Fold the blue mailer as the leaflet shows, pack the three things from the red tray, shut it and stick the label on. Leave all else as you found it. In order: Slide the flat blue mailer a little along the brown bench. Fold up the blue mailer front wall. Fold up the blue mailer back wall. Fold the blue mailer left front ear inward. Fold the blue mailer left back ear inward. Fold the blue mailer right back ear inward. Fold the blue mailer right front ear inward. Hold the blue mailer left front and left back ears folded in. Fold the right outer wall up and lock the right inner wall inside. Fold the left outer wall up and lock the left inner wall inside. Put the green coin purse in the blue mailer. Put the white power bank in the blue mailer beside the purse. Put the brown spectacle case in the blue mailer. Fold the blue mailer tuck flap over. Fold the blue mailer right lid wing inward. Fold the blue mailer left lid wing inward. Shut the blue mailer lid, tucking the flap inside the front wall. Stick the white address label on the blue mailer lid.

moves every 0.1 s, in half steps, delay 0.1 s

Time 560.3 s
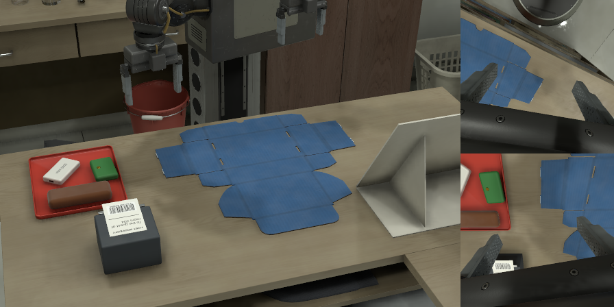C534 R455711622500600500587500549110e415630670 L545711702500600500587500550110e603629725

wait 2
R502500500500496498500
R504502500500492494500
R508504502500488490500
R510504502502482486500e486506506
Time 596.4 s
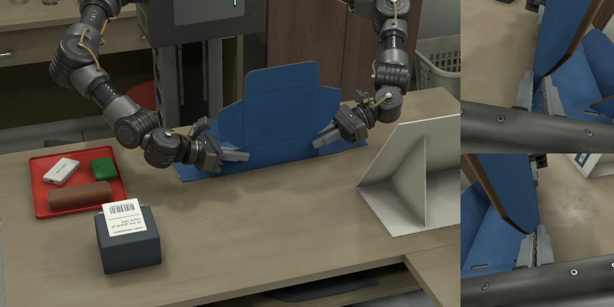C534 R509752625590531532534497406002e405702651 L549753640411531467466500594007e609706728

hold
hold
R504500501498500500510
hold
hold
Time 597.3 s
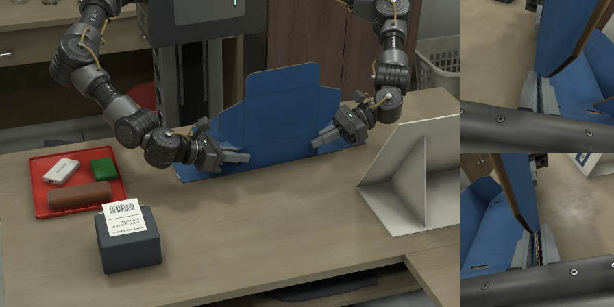C534 R509752624589531532535497406012e405702651 L549753640410531468466500594004e609706728

R455500482502504500500
R426500472502506500510
R415498469502508500500
R417500467504508501509
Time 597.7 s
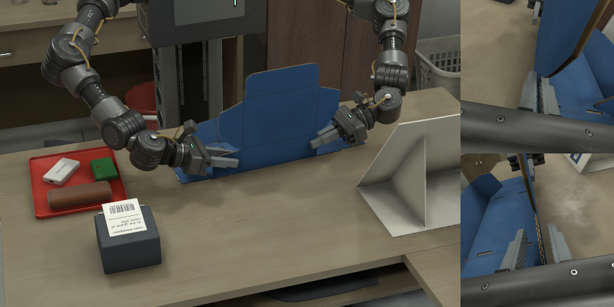C534 R499753621590531530532498405031e400702652 L548753639411531467466500594004e609706728

R426500464504510501500
R448500457502514502506
R477502447500522500500
R507502447500522500500
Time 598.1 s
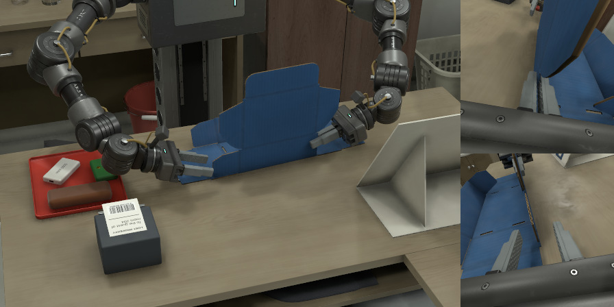C534 R486753613592531522524500403046e391702654 L548753639411531467466500594004e609706728

R526504456500516500500
R539500477
R545500502
R536500529500502500500
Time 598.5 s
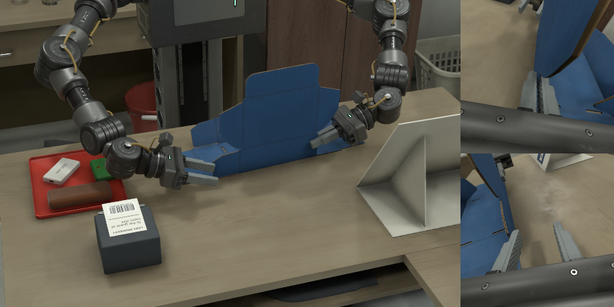C534 R491753605594531514515500401046e395704653 L548753639411531467466500594004e609706728

R518500556
R505500566500496500500
R509498565500486500500
R526500555500478500500
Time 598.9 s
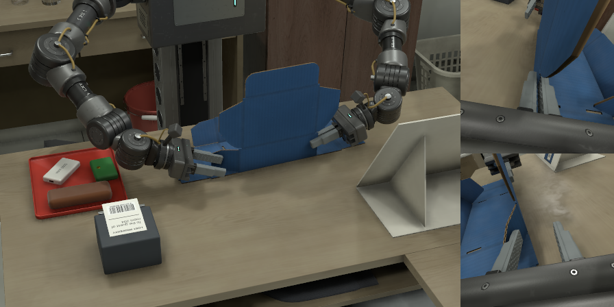C534 R495753616594531515516500401046e391702654 L548753639410531468466500594004e609706728

R538500545500476500500
R545500536500478500500
R544500528500482500500
R541500517500488500488
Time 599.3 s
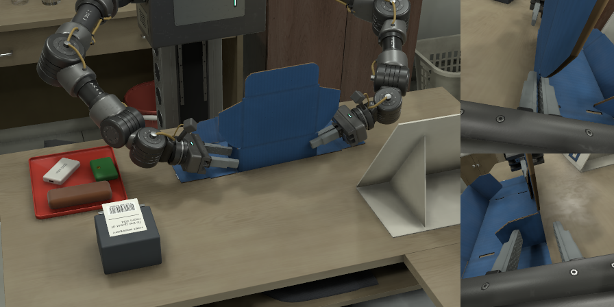C534 R502753624590531529531500405046e397702653 L548753639410531468466500594004e609706727

R535500503
R525500495500498500460
R516500496500500500460
R503498495
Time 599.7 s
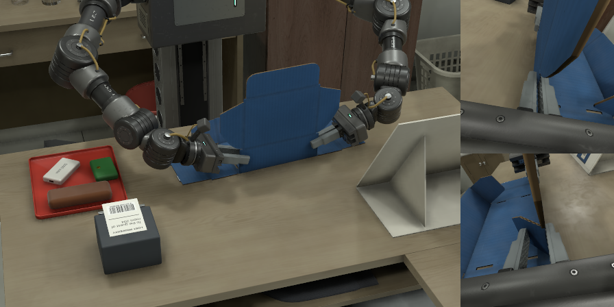C534 R508753625589531533535500406018e404703651 L548753639411531467466500594004e609706728

R485496494500500500513
R458492492500502500526
R428486492
R418476509500502500515
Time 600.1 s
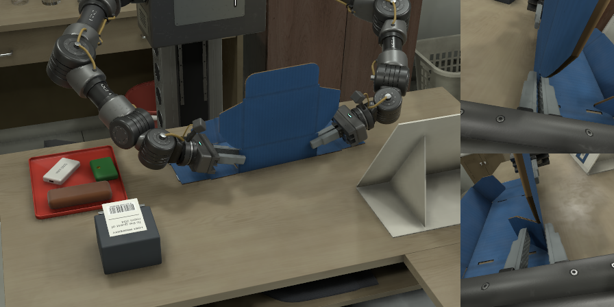C534 R504752624589531533535500406030e403702651 L548753639411531467466500594004e609706728

R426466536
R438462563500500500507
R446460578
R453466583500498500505
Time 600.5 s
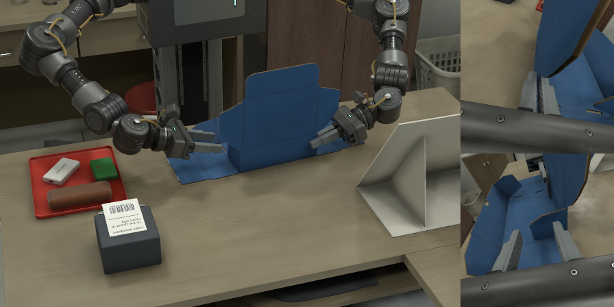C534 R489746632589531532534500406046e386695655 L548753639411531467466500594004e609706728

R456476589
R458486594500498500503
R461496596
R465506596
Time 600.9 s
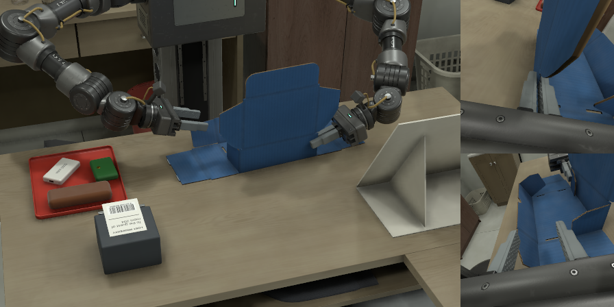C534 R481741650589531532534500406054e370690662 L548753639411531467466500594004e609706728

R466516591
R469532583502498500504
R477556568e480520515
R498558527
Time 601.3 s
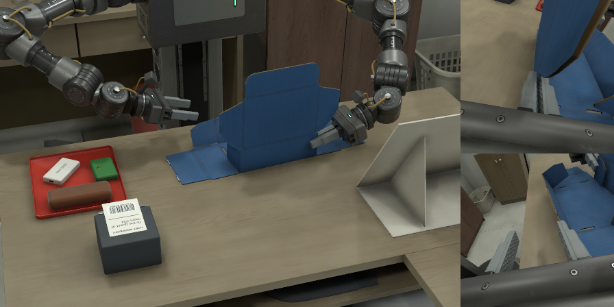C534 R474746668589531533534500406058e359692669 L548753639411531467466500594004e609706728

R526534466500500500500
R546510435
R554500440
R555498460
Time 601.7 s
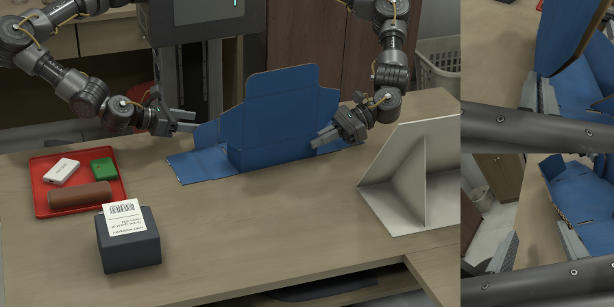C534 R479752662589531533535500406057e365695665 L548753639411531467465500594004e609706728

R556498478
R555498492
R553498505
R544500508500500500476
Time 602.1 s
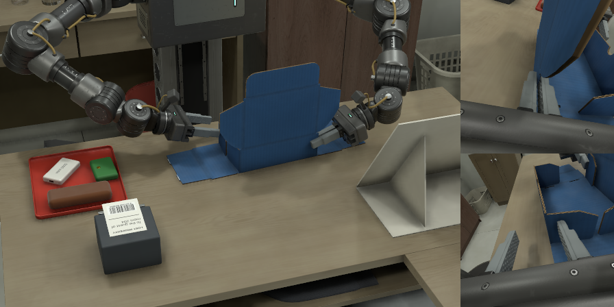C534 R490752658589531533534500406058e375697660 L548753639410531468466500594004e609706728

R533508508
R522510499500500500460
R516506496500500500460
R505500491500500500485
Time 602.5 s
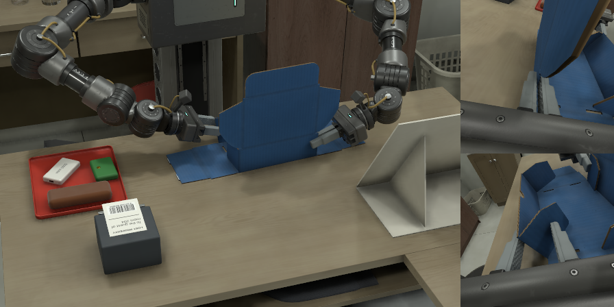C534 R496753659589531533535500406032e380699657 L548753639411531468466500594004e609706728

R487496492500500500497e496488501
R463490483500502500525e475484509
R443482469500504500500
R452464456498510502530
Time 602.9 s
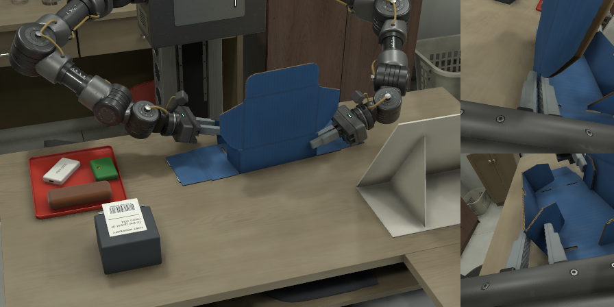C534 R492752656589531532534500406022e379697658 L548753639411531467465500594004e609706728

R483440448499520504500
R526436456503520506513
R565458475511514507500
R569490491513506506500
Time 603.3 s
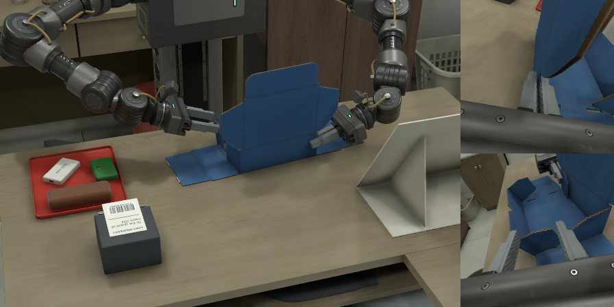C534 R491742647592534522523502403054e373692660 L548753639411531467465500594004e609706728

R544516494
R517524492
R508520485
R512514482
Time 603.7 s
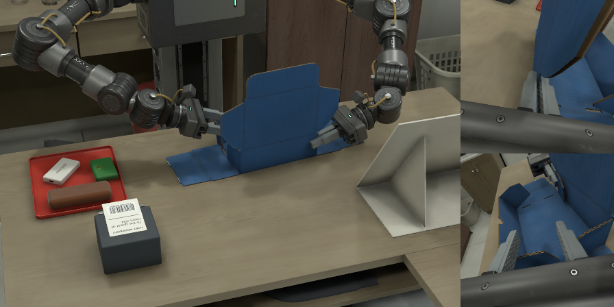C534 R499744645591534523521507403054e382693656 L548753639411531467466500594004e609706728

R515514480
R514514484
R511516490
R506514497
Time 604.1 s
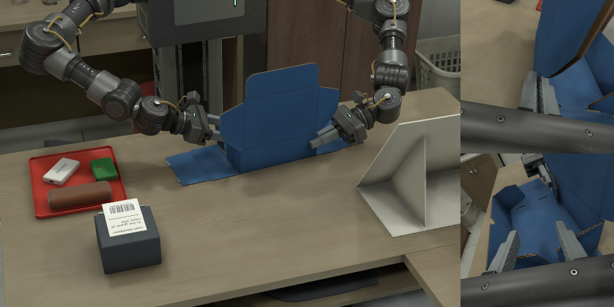C534 R502746642591534522521507403054e386695655 L548753639411531467466500594004e609706728

R504512501
R501510504500500500489
hold
R498512502
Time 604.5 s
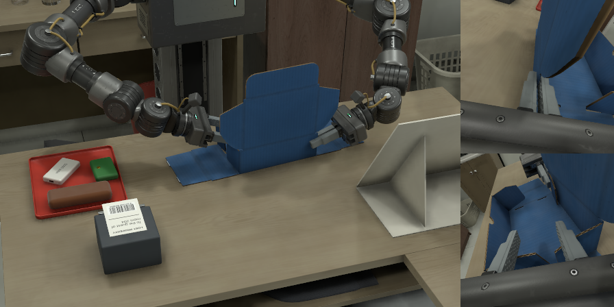C534 R503747641591534523521508403051e387696655 L548753639411531467465500594004e609706728

hold
hold
hold
L509498505500496500520
L520496513500490500528
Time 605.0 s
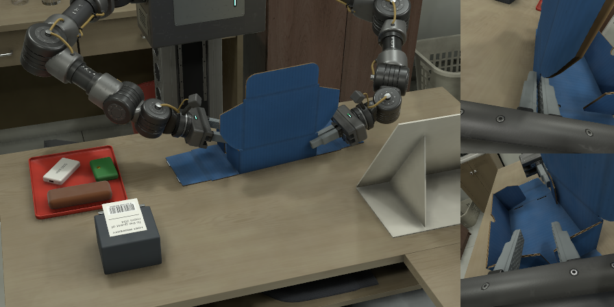C534 R503747641591534523521507403042e387696655 L548753639411531467465500594004e609706728

L539490533500490500500
L549486552502490498515
L539482551509480495500
L518478540519466491505
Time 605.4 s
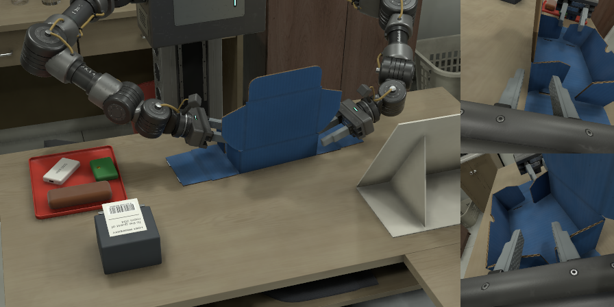C534 R503747641591534523521507403042e387696655 L555752645413531462460500591038e616704736

L500476528527452490500
L491474525531444488505
L489476524533440487500
L487476524532438486505e507442505
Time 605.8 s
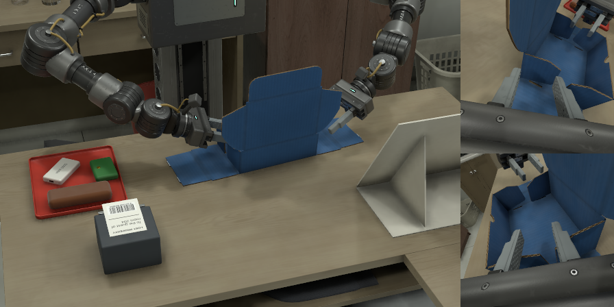C534 R503747641591534522521507403042e387696655 L556747652430545444434489574048e624698749

Re500496500 L485482522534438485500
L483486521534438485505
L478494517532438486500
L476502515532438486505
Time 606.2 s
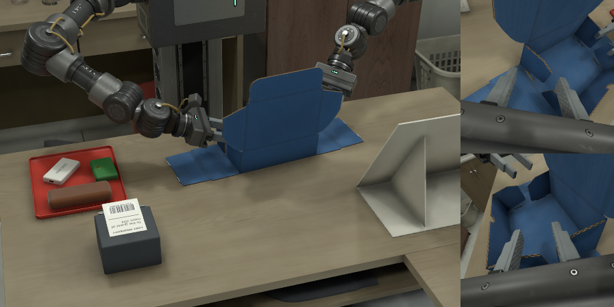C534 R503747641591534522521507403042e387695655 L553743657462564433408484536058e623685746

L471504512534438485500
L471504512534438485503
L473506510530442486500
L479514507527448488500e370434419
